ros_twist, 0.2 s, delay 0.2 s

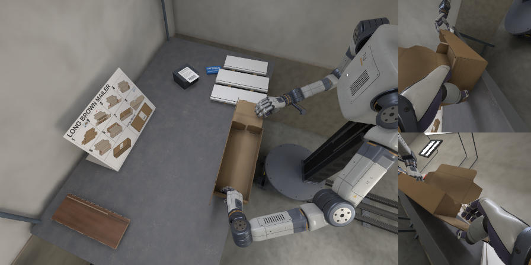R 418 16 90, 65 45 -61, 50 36 79, 34, tips 14 22 124, 21 71 125, 4 71 125, -13 72 122, -28 74 109. L 538 458 27, 49 -23 -84, 24 96 -12, 4, tips 14 -43 124, 20 -63 124, 3 -62 124, -12 -60 121, -28 -61 109. Base. Camera 610 689 982, 10 -49 -86, -98 -20 0

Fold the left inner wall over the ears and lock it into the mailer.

right_twist: {linear: {x: 0.034, y: 0.087, z: 0.079}, angular: {x: -0.07, y: -0.04, z: 0.36}}
right_gripper: {position: 0.034}
right_thumb: {thumb_x: 0.000, thumb_y: 0.000, thumb_z: 0.000}
right_index: {index_x: 0.000, index_y: 0.000, index_z: 0.000}
right_middle: {middle_x: 0.000, middle_y: 0.000, middle_z: 0.000}
right_ring: {ring_x: 0.000, ring_y: 0.000, ring_z: 0.000}
right_little: {little_x: 0.000, little_y: 0.000, little_z: 0.000}
left_twist: {linear: {x: 0.000, y: 0.000, z: 0.000}, angular: {x: 0.00, y: 0.00, z: 0.00}}
left_gripper: {position: 0.000}
left_thumb: {thumb_x: 0.001, thumb_y: -0.008, thumb_z: -0.004}
left_index: {index_x: 0.000, index_y: 0.006, index_z: 0.000}
left_middle: {middle_x: 0.000, middle_y: 0.000, middle_z: 0.000}
left_ring: {ring_x: 0.000, ring_y: 0.000, ring_z: 0.000}
left_little: {little_x: 0.000, little_y: 0.007, little_z: 0.000}
cmd_vel: {linear: {x: 0.000, y: 0.000}, angular: {z: 0.00}}
